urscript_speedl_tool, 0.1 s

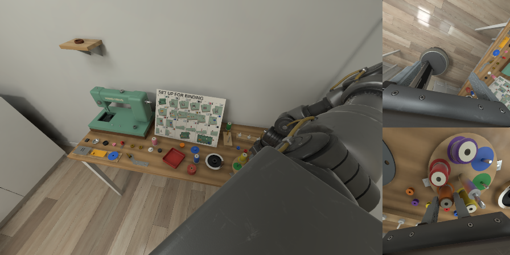R 344 677 410, -5 99 13, -94 0 -33, 33. L -425 260 0, 0 100 0, -1 0 100, 110. Base. Camera 741, 0 73 68, 100 0 0

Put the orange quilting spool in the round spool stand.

speedl(in_tool([0.000, 0.000, 0.000, 0.00, 0.00, 0.00]), a=5) # right
rq_move(149) # right
speedl(in_tool([0.000, 0.000, 0.000, 0.00, 0.00, 0.00]), a=5) # left
rq_move(0) # left
set_base([0.000, 0.000, 0.00])
